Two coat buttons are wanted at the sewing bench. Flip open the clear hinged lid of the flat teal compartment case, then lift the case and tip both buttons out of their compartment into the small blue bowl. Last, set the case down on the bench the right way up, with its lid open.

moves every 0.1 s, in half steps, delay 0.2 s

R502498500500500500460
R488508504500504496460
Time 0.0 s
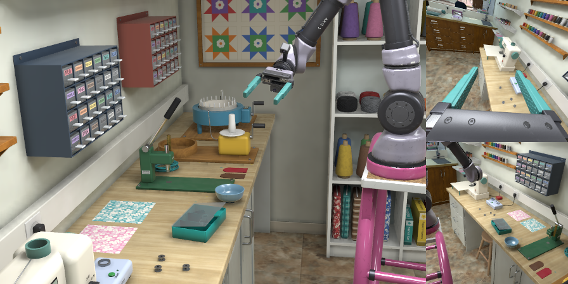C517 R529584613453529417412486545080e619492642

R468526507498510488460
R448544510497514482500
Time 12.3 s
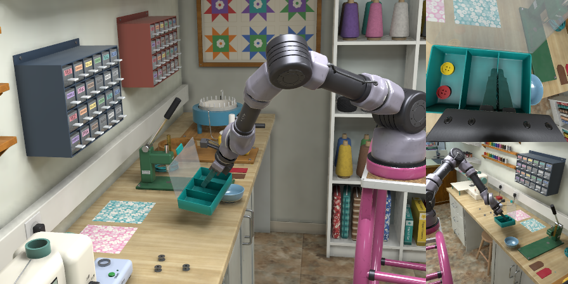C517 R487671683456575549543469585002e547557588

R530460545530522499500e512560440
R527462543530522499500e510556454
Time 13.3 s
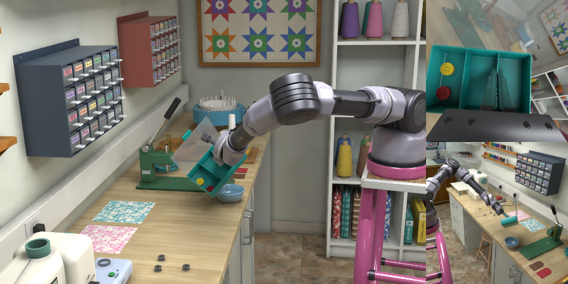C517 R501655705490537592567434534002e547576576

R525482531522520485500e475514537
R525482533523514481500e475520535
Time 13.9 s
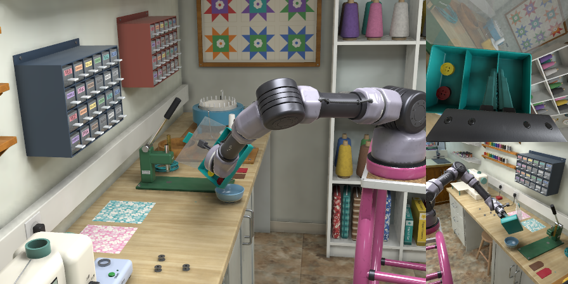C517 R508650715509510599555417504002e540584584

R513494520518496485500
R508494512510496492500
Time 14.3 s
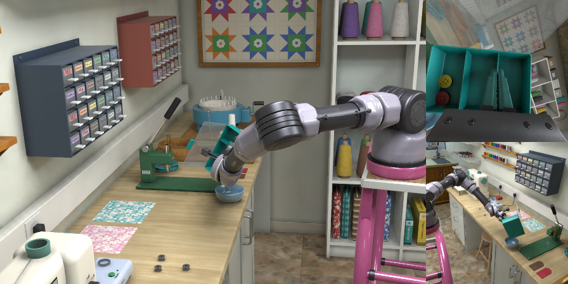C517 R511649719507496600545411493002e540596583

hold
R504498506504500492500
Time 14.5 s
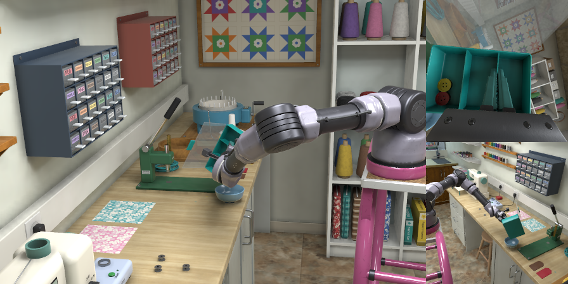C517 R511649719506496600545411493002e540596583

R506500512509498482500
R506502514513496476500
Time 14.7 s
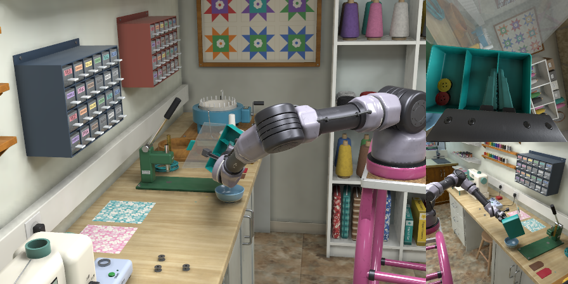C517 R511649719506495600543410492002e539597583

R504502512515494471500
R496502508513498472500
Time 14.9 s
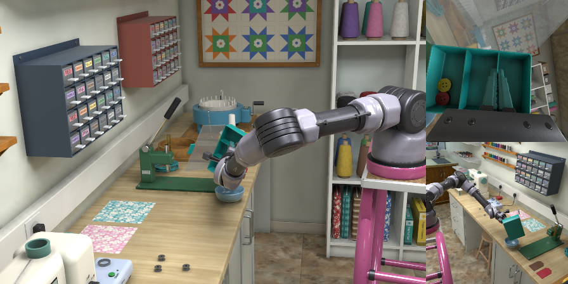C517 R511650721504489599534407489002e539602583

R490502502513502472500
R484502499513504474500
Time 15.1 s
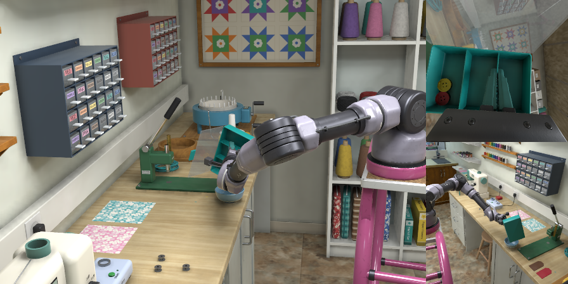C517 R511650722501484599524404484002e539606584

R480502495511504478500
R480500493509504480500
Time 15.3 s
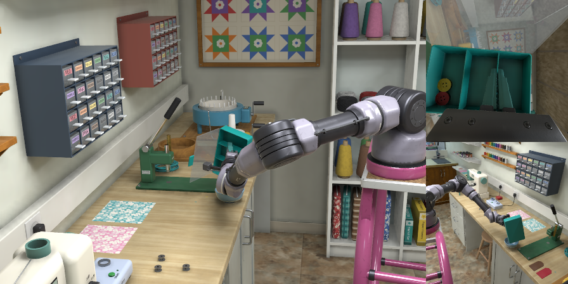C517 R509651721501479598513403479002e539609585

R482500491509502482500
R486502490512502486500
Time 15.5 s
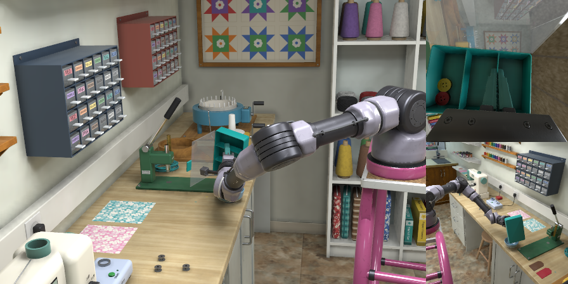C517 R506651721501475597505403475002e538610587

R488502488512502488500
R490500488512502490500
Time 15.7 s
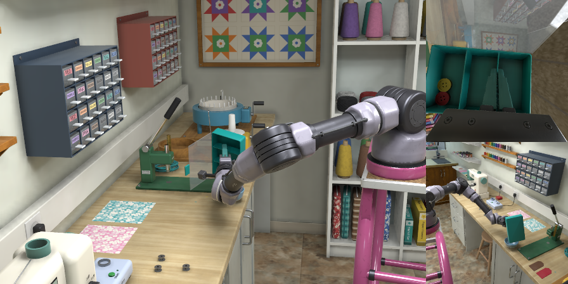C517 R504652719500471596499404471002e538613587

R492498488514502490500
R494500490512502492500
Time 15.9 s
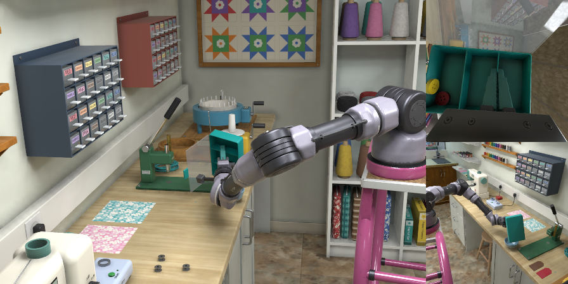C517 R503652718499467594494406467002e538615588

R496500492508502494500
R498498496504500498500
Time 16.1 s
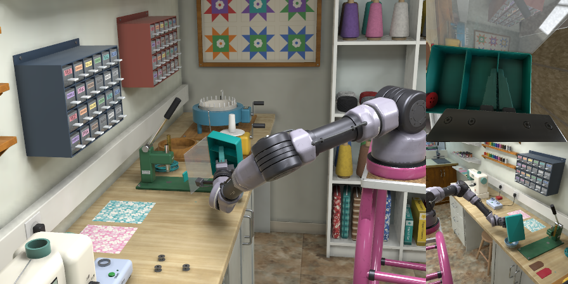C517 R502652717499462593491408462002e539618588

R502496498
hold
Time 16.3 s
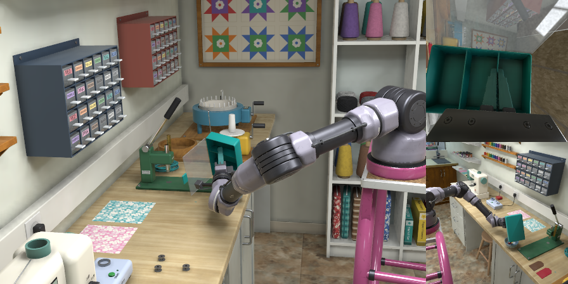C517 R501653716498461592490409461002e539620588

hold
hold
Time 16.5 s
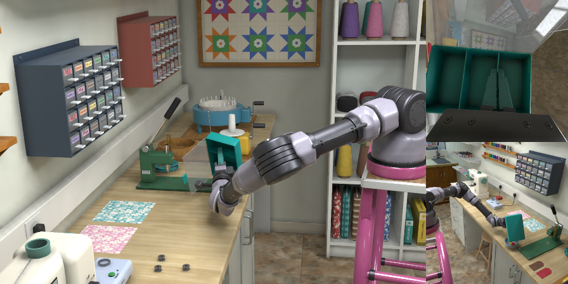C517 R501653716498461592490409461002e539620588

R500494498492498504500
R500494494482498511500
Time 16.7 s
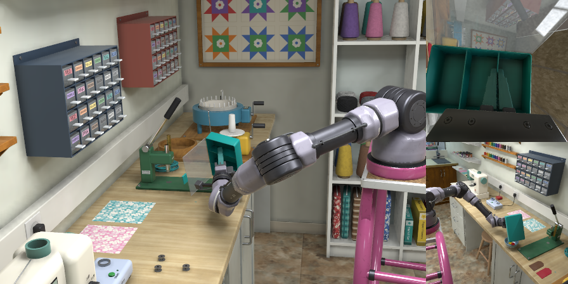C517 R501653716498461592490409461002e539620588

R498492488474498515500
R496492486471496517500
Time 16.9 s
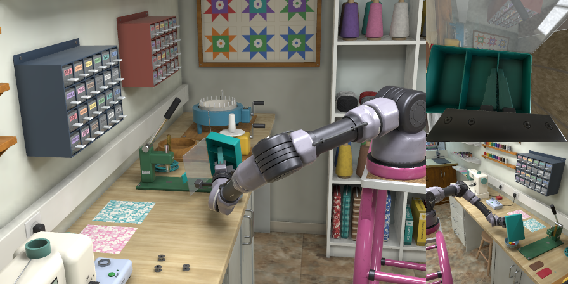C517 R501652715499467594494406467002e539615587

R496492486471494519500
R496492486471494519500
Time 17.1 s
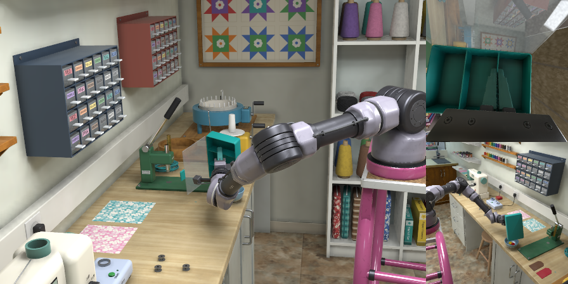C517 R500652713499478598500402478002e539606585

R493492484469494519500
R491494480469494519500
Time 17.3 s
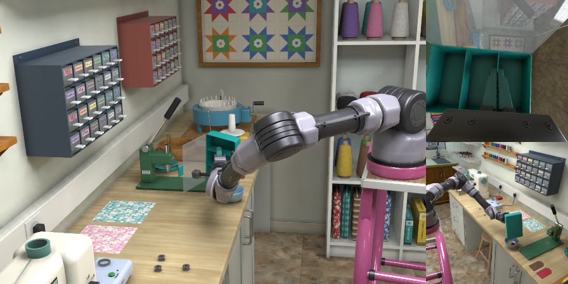C517 R499651711498492600510401492002e539598583

R491496478469492519500
R491498478469492517500
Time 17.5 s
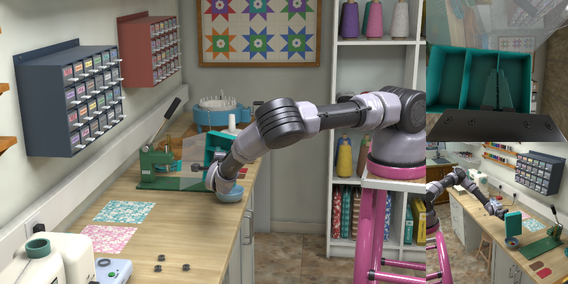C517 R498651709496501600515401502002e541589582

R491500478469492517500
R489502474469492517500
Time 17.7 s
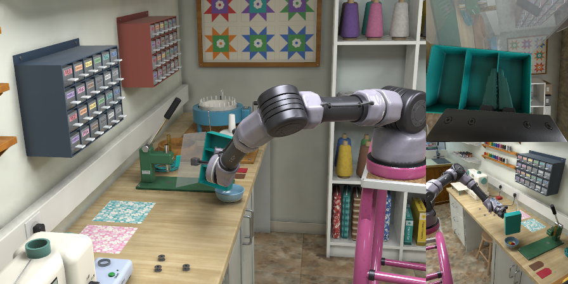C517 R497651707492513599521403514002e542580581

R489504472469492517500
R489508472469490517500
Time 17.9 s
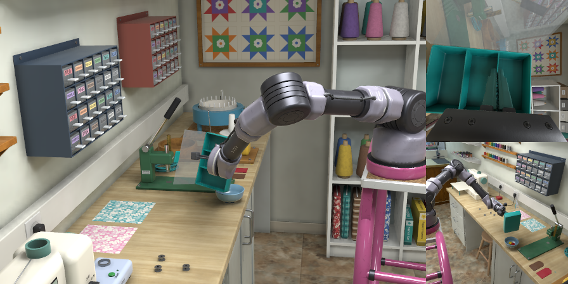C517 R496652704488524596527407526002e544573581

R489512470469490517500
R489514468466492515500
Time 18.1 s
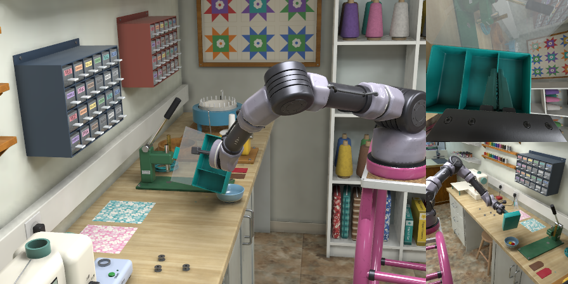C517 R494653701482535592531413539002e546568580

R487518466466492513500
R487520466468492513500
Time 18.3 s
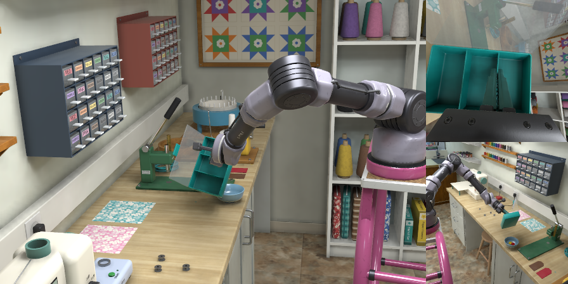C517 R493655697477545586535421550002e548564580

R487528462466492513500
R487532462466492513500
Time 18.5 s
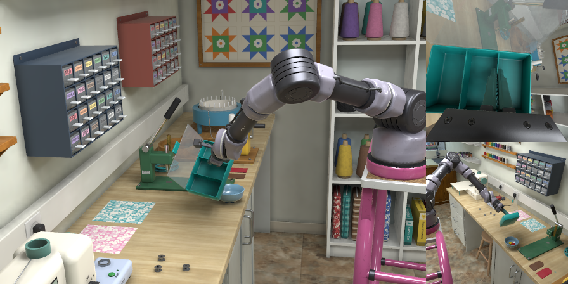C517 R491658693472554579537430561002e550562579

R485538460466490513500
R485542458466490513500
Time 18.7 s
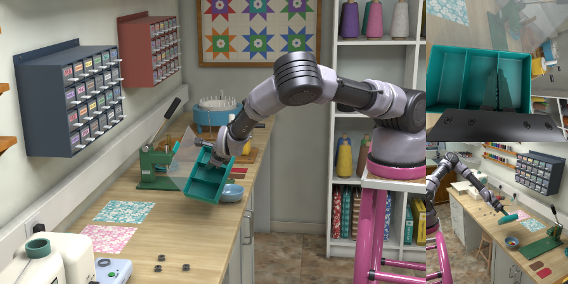C517 R489662689467562571538440570002e551567575

R485546456466492513500
R483548457466492511500
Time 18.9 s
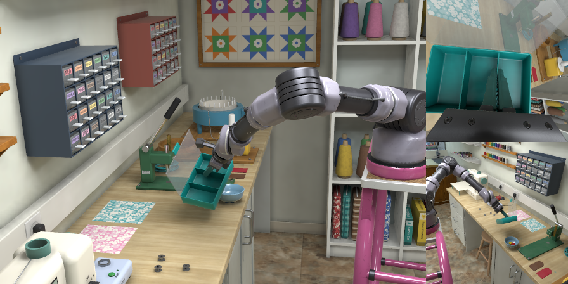C517 R487667684461569561538451579002e551575571

R485554458464494509500
R487556460466494509500
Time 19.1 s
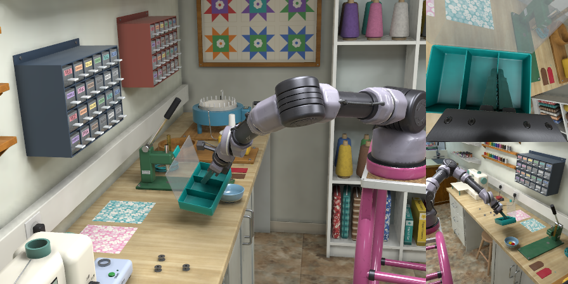C517 R485673679457575551537463585002e550577571

R487560464468496507500
R489560468468498505500
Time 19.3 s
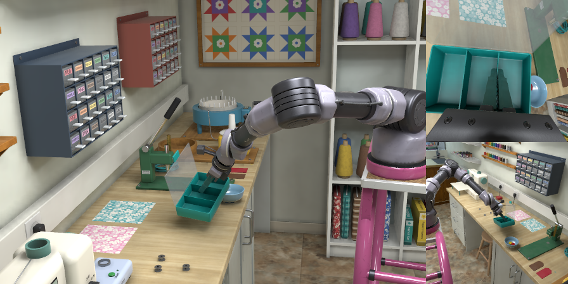C517 R483680675453579540536476590002e548579574

R493554476472500503500
R495548482478498503500
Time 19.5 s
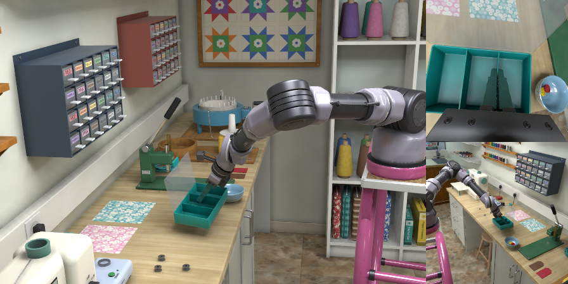C517 R482687671452582530536488592002e544580578

R498538488484498503500
R500528496490500500500
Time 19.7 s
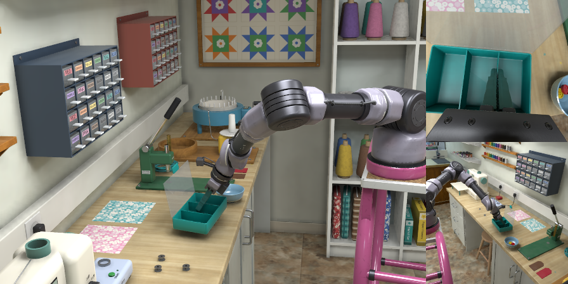C517 R481694669451584521535497593002e542582582

R502520498496500500500
R502512500
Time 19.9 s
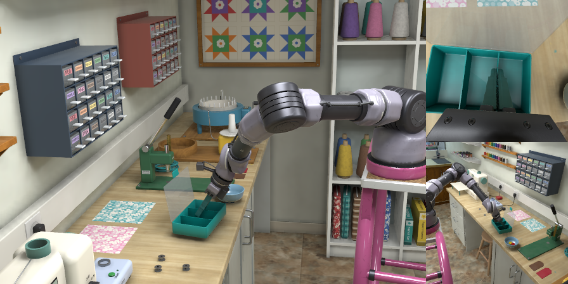C517 R480697668451585519536500593002e540583584

hold
hold
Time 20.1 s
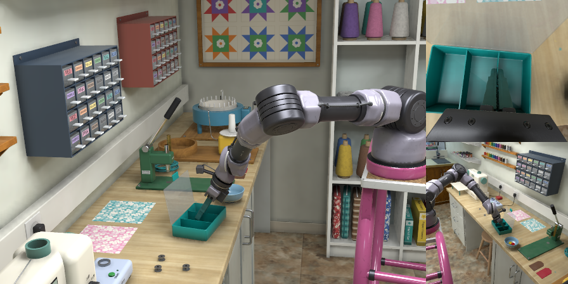C517 R480698668451585519535500594002e540585584

hold
R502498500500500500538
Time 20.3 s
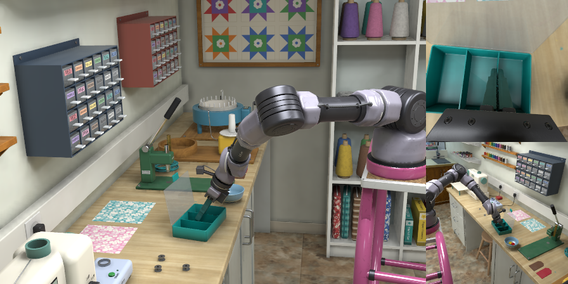C517 R480698668451585519535500594002e540585584

hold
hold
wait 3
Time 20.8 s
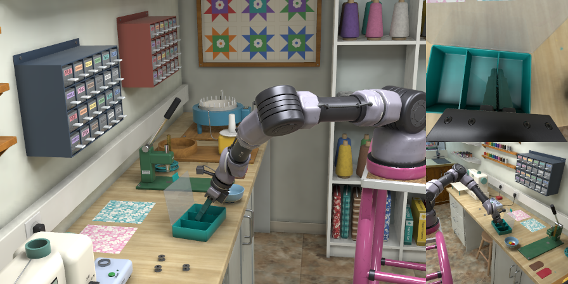C517 R480698668451585519535500594022e540585584

hold
hold
